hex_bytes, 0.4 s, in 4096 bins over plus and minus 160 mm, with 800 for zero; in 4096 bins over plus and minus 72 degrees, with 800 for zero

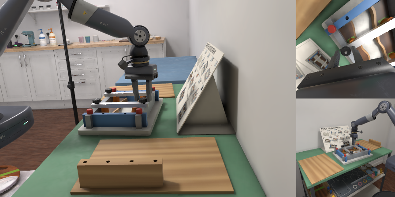R -38 275 949, 0 100 0, -91 0 42, 40. Base. Camera 379, -2 28 96, 100 7 0

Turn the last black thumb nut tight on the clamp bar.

8D3917510800800800A29800800800
